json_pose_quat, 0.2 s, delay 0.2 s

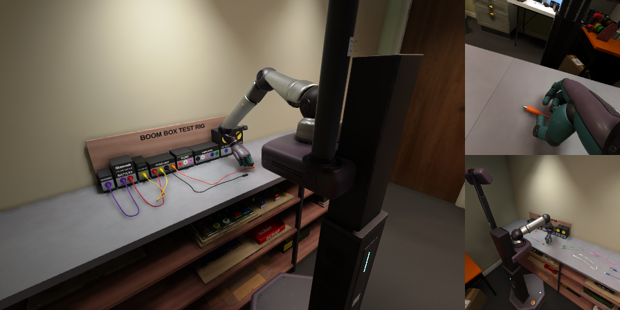R 491 -79 21, -7 -34 -94, -98 18 0, 10, tips 17 29 107, 18 65 108, 7 43 74, -10 41 65, -21 39 59. Base. Camera -315 594 515, 76 -53 -38, -58 -81 -3
{"arm": {"position": [0.491, -0.079, 0.021], "rotation": [0.135, 0.630, -0.757, 0.110], "gripper": 0.010, "thumb": [0.017, 0.029, 0.107], "index": [0.018, 0.065, 0.108], "middle": [0.007, 0.043, 0.074], "ring": [-0.010, 0.041, 0.065], "little": [-0.021, 0.039, 0.059]}, "base": [0.000, 0.000, 0.000]}

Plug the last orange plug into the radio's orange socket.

{"arm": {"position": [0.488, -0.093, -0.006], "index": [0.017, 0.065, 0.108], "little": [-0.021, 0.039, 0.058]}}
